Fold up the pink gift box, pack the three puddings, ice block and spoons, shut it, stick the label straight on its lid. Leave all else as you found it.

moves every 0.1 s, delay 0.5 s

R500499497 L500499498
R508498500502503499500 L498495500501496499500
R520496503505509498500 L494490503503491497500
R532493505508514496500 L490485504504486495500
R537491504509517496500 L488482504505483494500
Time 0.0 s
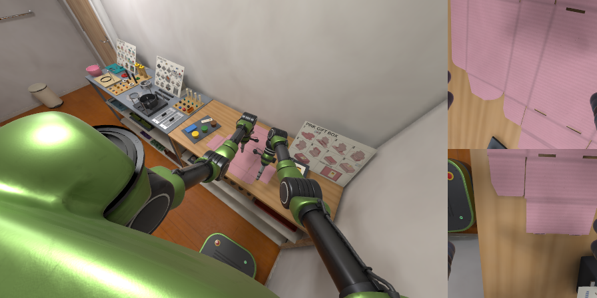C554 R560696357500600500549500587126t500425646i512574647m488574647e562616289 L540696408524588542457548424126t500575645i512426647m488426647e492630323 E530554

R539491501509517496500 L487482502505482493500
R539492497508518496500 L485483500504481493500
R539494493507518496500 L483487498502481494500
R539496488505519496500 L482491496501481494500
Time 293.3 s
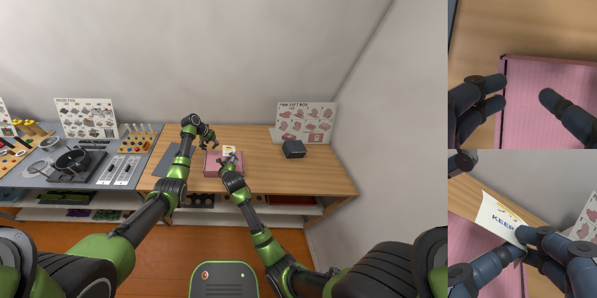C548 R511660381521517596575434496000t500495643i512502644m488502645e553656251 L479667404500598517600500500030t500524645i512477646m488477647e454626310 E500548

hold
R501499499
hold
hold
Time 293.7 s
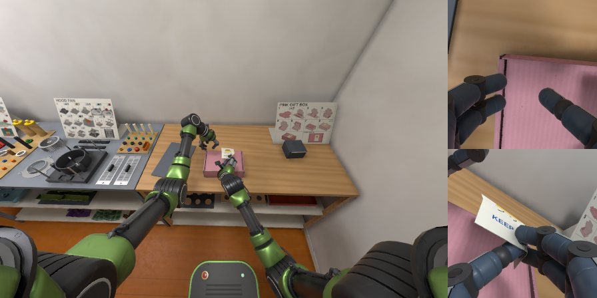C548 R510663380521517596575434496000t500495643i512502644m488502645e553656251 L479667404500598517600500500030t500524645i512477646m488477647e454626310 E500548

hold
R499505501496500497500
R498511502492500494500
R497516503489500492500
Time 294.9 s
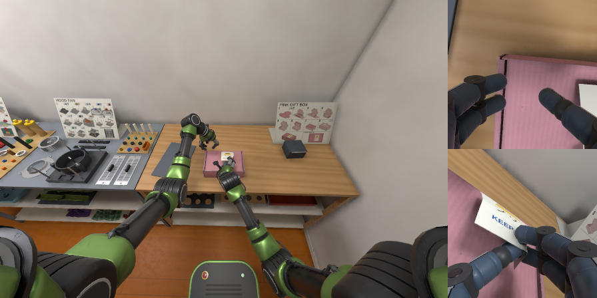C548 R510671381523528593567426506000t500495643i512502644m488502645e550656255 L479667404500598517600500500030t500524645i512477646m488477647e454626309 E500548

R501504497486500500500
R501502497491500500500
hold
R500501498498501500500
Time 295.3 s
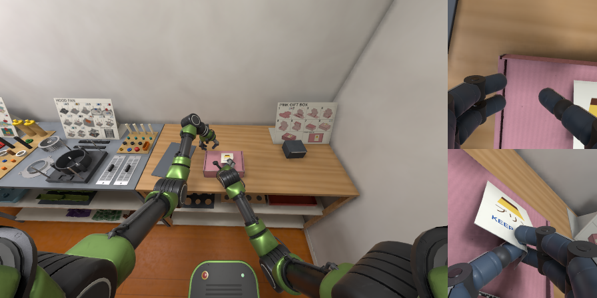C548 R509675381523540589566427516000t500495643i512502644m488502645e549655258 L479667404500598517600500500030t500524645i512477646m488477647e454626310 E500548

hold
hold
R501501498
L507500499499500500500
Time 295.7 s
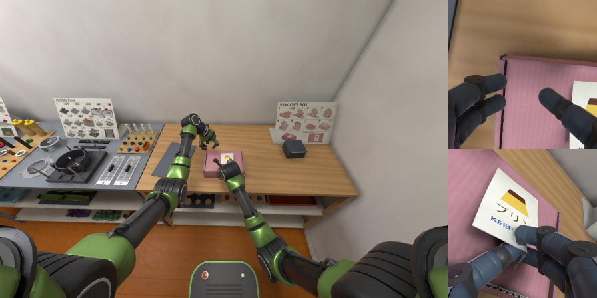C548 R509676380523553582566430527000t500495643i512502644m488502645e547654264 L479667404500598517600500500030t500524645i512477646m488477647e454626309 E500548

L520503498497500501500
L536505497495500501500
L548507496493500501500
L555508495492500500500
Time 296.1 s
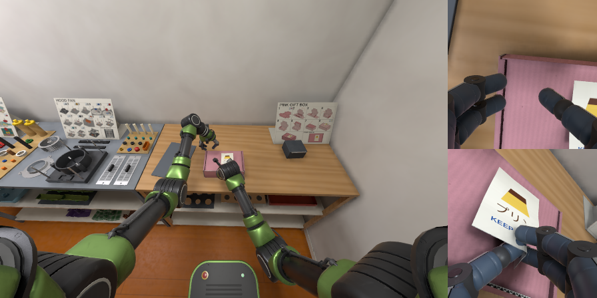C548 R509676380523553581566430527000t500495643i512502644m488502645e546653264 L479667404500598517600500500030t500524645i512477646m488477647e454626310 E500548

L557509495491500500500
L548513495493501500500
L532518494495500500500
L517521494
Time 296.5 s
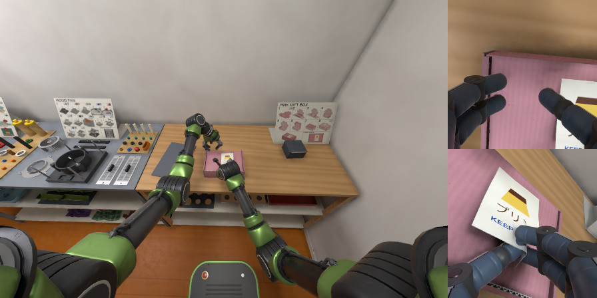C548 R509676380523553581566430527000t500495643i512502644m488502645e546653264 L486668404500599513600500500030t500524645i512477646m488477647e457625311 E500548

L507519496
L502515498
L500512499
L499509498
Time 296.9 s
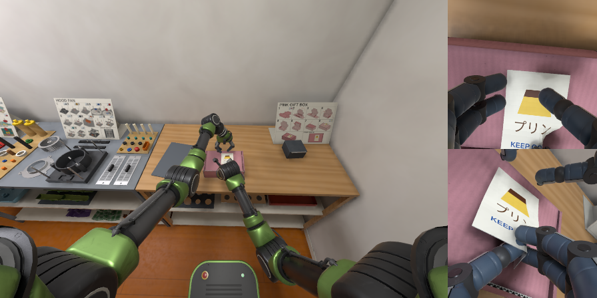C548 R509676380523553581566430527000t500495643i512502644m488502645e546653264 L504673403499600504600501500030t500524645i512477646m488477647e465616316 E500548

L499506498
hold
hold
R502500499t500509496i500488493m500492496 Lt500501501
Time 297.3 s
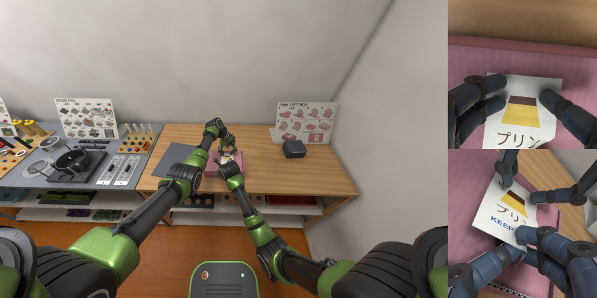C548 R509676380523553581566430527000t500495643i512502644m488502645e546653264 L507679402499600502600501500030t500524645i512477646m488477647e468614317 E500548

R503499499t500503499i500496498m500497499
R504498500t500499500i500501500m500501500
R505497500500500500500t500498500i500502500m500502500
R504496501t500497500i500504500m500503500 Lt500501501
R504496501t500496500i500505500m500504500 L499506498
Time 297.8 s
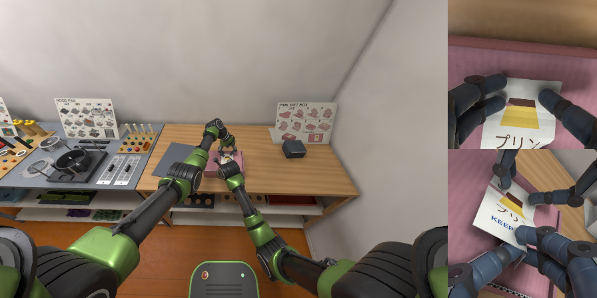C548 R509676381523553581566430527000t500495643i512502644m488502645e546653265 L507679403500600503600500500029t500524645i512477646m488477647e468613318 E500548

R504496501t500486501i500514502m500515501
R504496501t500481500i500517502m500517501 Lt500501501
R504496501t500480500i500514502m500514501
R502496501t500484500i500509501
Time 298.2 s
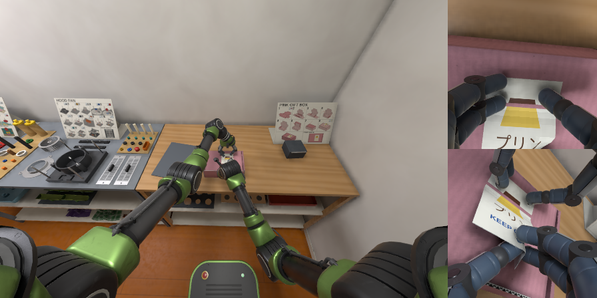C548 R510675381523554581566430527000t500492644i512503644m488504645e546653265 L507679403500600503600500500030t500524645i512477646m488477646e468613318 E500548

R501496501t500488501
R500497500t500493501m500502500 Lt500503501
R499498497t500496501
R499498493t500499501
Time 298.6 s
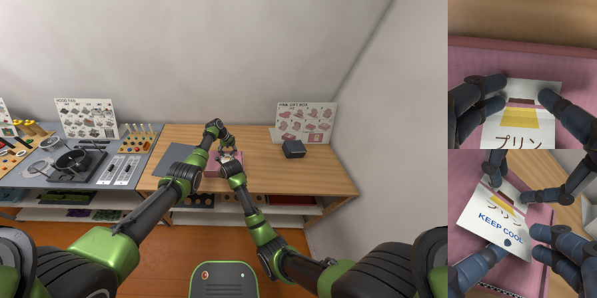C548 R512674381523554581566430527022t500478644i512518646m488518646e546653265 L507679403500600503600500500029t500523645i512477646m488477647e468613318 E500548

R498499490t500501501
R498499489t500503500 Lt500503501
R498499486t500505500 Lm500499500
R499498482t500506499 Lt500504501
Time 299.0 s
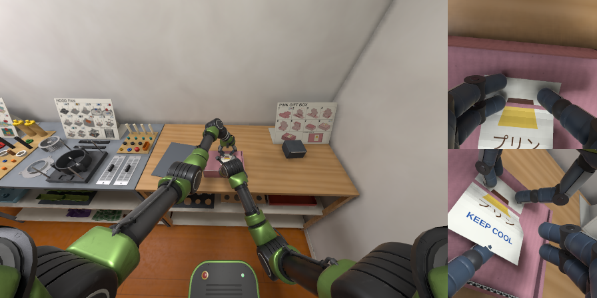C548 R513673382523554581566430527039t500467645i512523646m488523646e547653265 L507679403500600503600500500029t500523645i512477646m488477647e468613318 E500548

R499496474t500506499 Lt500503501
R500493468t500506498
R508490465500499505500t500506498
R518488468501499510500
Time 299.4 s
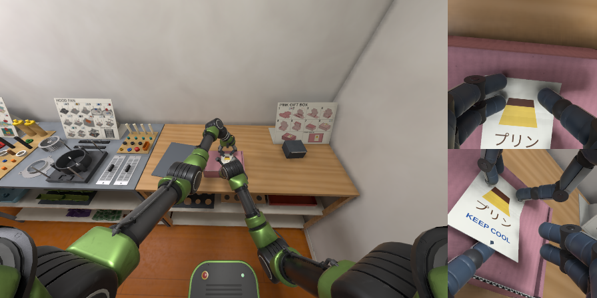C548 R513673379524553581566430527040t500467646i512524646m488524646e547654263 L507679402500600502600500500029t500523645i512477646m488477646e468613318 E500548

R531488479501500516500
R540488490502500519500t500501500
R545488497502500522500
R547489500503500523500t500500501
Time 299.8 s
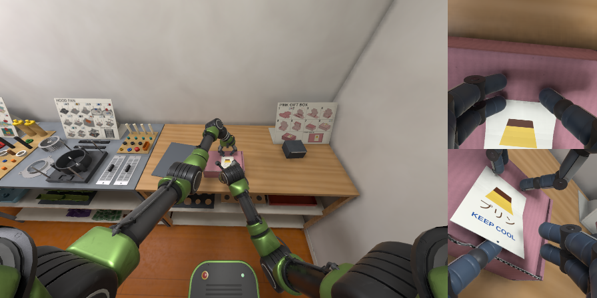C548 R513672371523553581566430527034t500473645i512524646m488524646e549655259 L507680402500600503600500500030t500525645i512477646m488477646e468613318 E500548

R547488501503500523500 Li500500501m500500501
R547488501503500523500t500499501
R547488501503500523500
R547489501503500523500t500499500 Lt500501501
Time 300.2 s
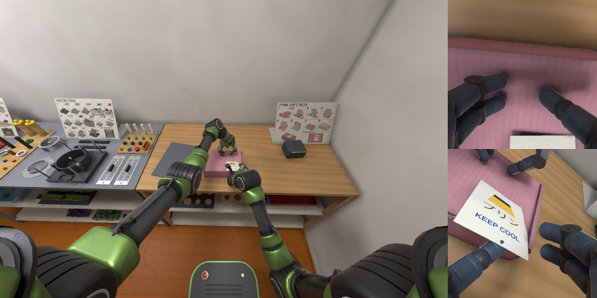C548 R523668365513556582578443527031t500476644i512524646m488524646e555657248 L507680403500600503600500500030t500524645i512477646m488477646e467613318 E500548

R546490501503500523500t500499500
R545490501502500522500t500499500
R538491501502500519500t500499500
R530492501502500514500
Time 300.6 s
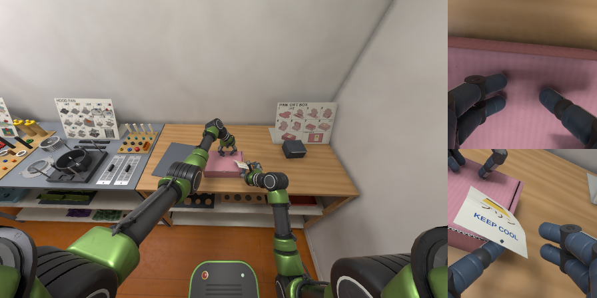C548 R538664365497555583590466526031t500475646i512524646m488524646e558657243 L507680403500600503600500500030t500525646i512477647m488477647e467613318 E500548

R518495500502500509500
hold
hold
hold
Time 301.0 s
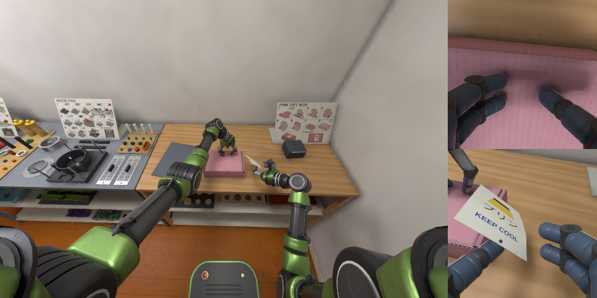C548 R553661366483550585596490526032t500474646i512524646m488524646e558657243 L507679403500600503600500500030t500524646i512477647m488477647e467613318 E500548

hold
Li500500499m500500499
hold
R499501501
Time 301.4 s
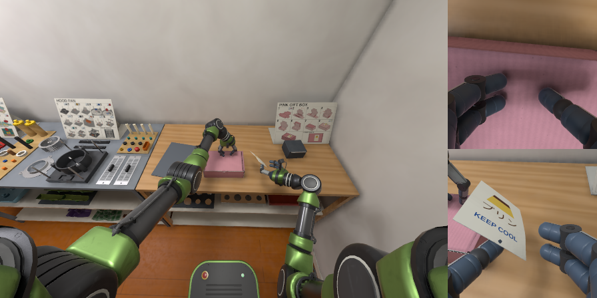C548 R560659366477546586597500526033t500474646i512524646m488524646e559657245 L507679403500600503600500500030t500524646i512477647m488477647e467613318 E500548

hold
Li500500501m500500501
hold
hold
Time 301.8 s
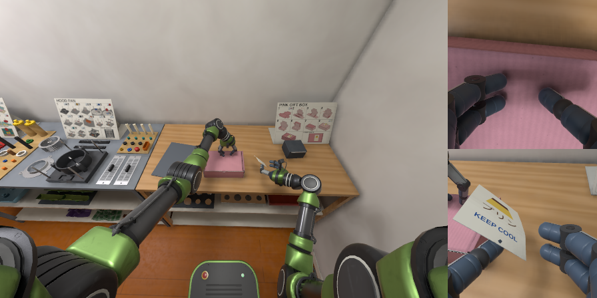C548 R560659366477546586597500526033t500474646i512524646m488524646e559657245 L507680403500600503600500500030t500524646i512477647m488477647e467613318 E500548

R488500503500501494500 L497493499t500502500
R475501507500501489500 L494482500500500501500
R462501510501501483500 L480474502502500501500
R455501511502500479500 L464472503505500500500t500499500
R451501511502500477500 L449478502507500500500
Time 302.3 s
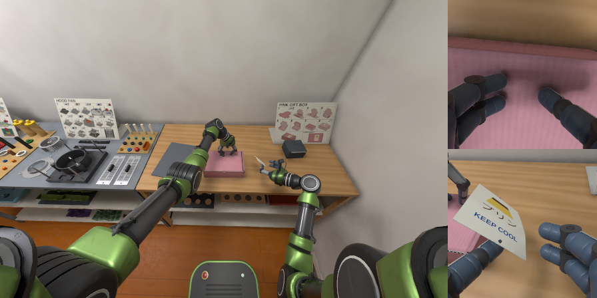C548 R559659366477547586597500526033t500474646i512524646m488524646e559657245 L507680403500600503600500500029t500524646i512477647m488477647e467613318 E500548

R449501512502501476500 L443484502507500499500
R449501513502501477500 L448490502506500500500
R449502514502501477500 L458493502505500500500
R450502514502500477500 L475496501
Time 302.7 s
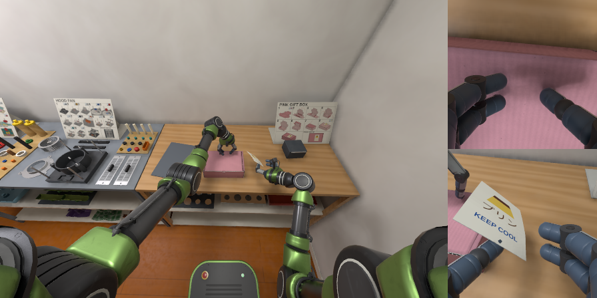C548 R553660368483549586596490525033t500474646i512524646m488524646e558657244 L505675403500600503600500500031t500526646i512477647m488477647e466614316 E500548

R451502513502500477500t500501499 L488497500
R453503512502500478500
R457505512501501480500
R468510510500500485500
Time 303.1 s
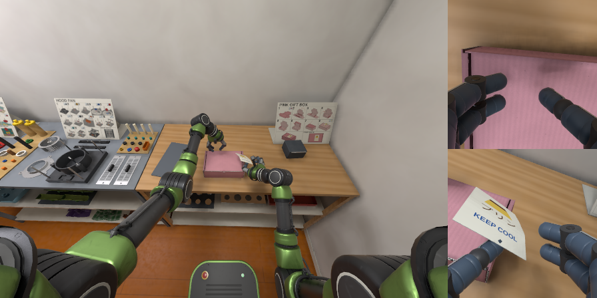C548 R537661372497549587590464523033t500474646i512524646m488524646e558657247 L488669404500599511600500500030t500524646i512477647m488477647e458622313 E500548

R480515509498500490500
R491519506496500496500t500499501
R497518504494500499500
R500516502491500500500
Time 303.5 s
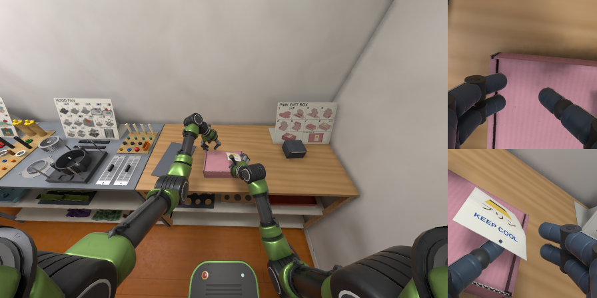C548 R521662377511546588577441522032t500475645i512524646m488524646e554656254 L482668405500599514600500500030t500524646i512477647m488477647e455624311 E500548

R501514501488500500500
R500512500487500500500
R500513499486500500500
R500511500487500501500
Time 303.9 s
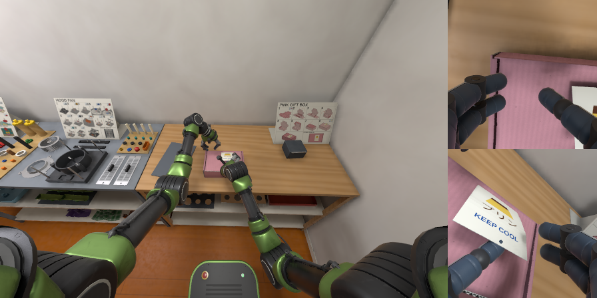C548 R513666381518545588568430522032t500475645i512524646m488524646e549655260 L482668404500599514600500500030t500524646i512477647m488477647e455624311 E500548

R501510499488500501500
R501506500
R500503499496500500500
hold
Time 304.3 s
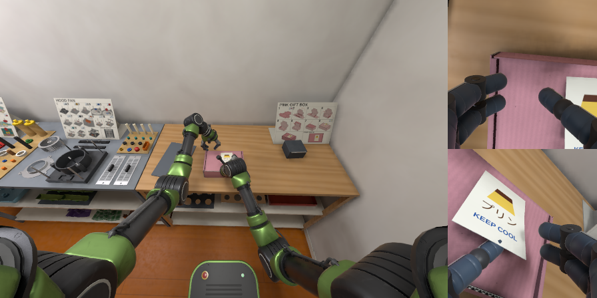C548 R512672381518555581568433530033t500474646i512524646m488524646e548653265 L482668404500599514600500500030t500524646i512477647m488477647e455624311 E500548

Rt500501500
hold
hold
hold
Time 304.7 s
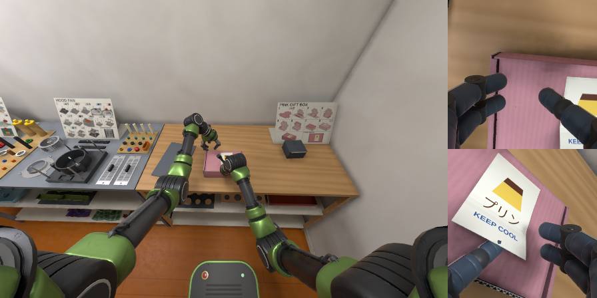C548 R512676381517566573569439539033t500473646i512524646m488524646e546652270 L482668404500599514600500500030t500524646i512477647m488477647e455624311 E500548

R501500499
R502499498
hold
hold
